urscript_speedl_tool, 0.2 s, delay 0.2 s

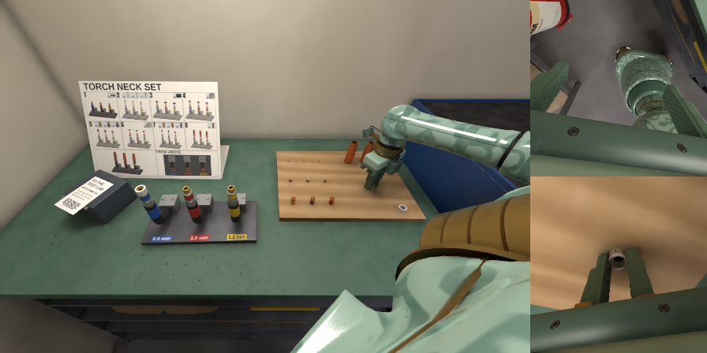R 326 476 462, 2 100 -1, 86 -1 50, 20. L -408 212 -47, 0 100 0, 77 0 64, 110. Base. Head -40 44. Camera 510, 0 69 72, 100 0 0

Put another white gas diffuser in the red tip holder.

speedl(in_tool([0.020, -0.087, -0.137, 0.00, 0.01, -0.02]), a=5) # right
rq_move(230) # right
speedl(in_tool([0.000, 0.000, 0.000, 0.00, 0.00, 0.00]), a=5) # left
rq_move(0) # left
set_base([0.000, 0.000, 0.00])
set_head([0.00, 0.00])
